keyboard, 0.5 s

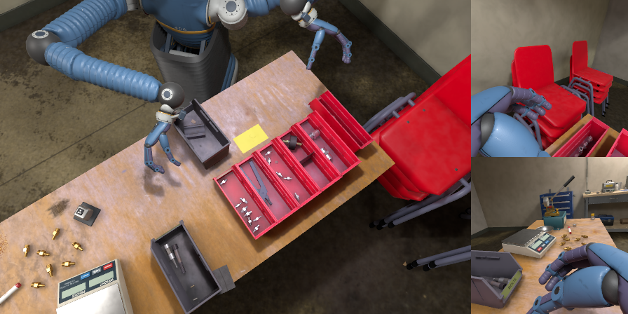R -230 961 313, 31 63 -71, -88 -9 -47, 42, tips 15 13 144, 22 70 143, 6 70 143, -10 71 137. L 316 859 653, 16 67 -73, -98 2 -21, 116, tips 15 27 139, 23 -111 142, 6 -111 142, -11 -112 137. Camera 1138, 0 94 34, 100 0 0

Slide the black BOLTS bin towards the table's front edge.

R> a10 f5 s119 k1 l1
